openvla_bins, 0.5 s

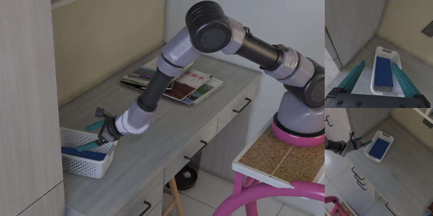R -259 102 1748, -75 28 59, 25 -71 66, 80. Camera 1199, 5 -85 -52

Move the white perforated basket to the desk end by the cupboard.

done
